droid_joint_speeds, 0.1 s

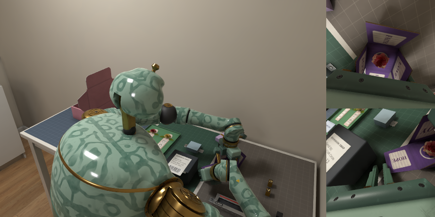R joints 61 38 -67 119 -134 67 -18, 449 -8 16, 17 68 -72, 95 -31 -7, 15. L joints 94 -3 -90 54 -128 103 6, 582 -27 12, 0 -1 -100, -31 -95 1, 81. Torso joints 248. Base. Camera -163 -506 779, 53 69 -49, 80 -61 1

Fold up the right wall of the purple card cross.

[0.02, 0.01, -0.01, 0.05, -0.14, 0.01, 0.06, 0.86, 0.00, 0.00, 0.00, 0.00, 0.00, 0.00, 0.00, 0.30, 0.000, 0.000, 0.000, 0.00]
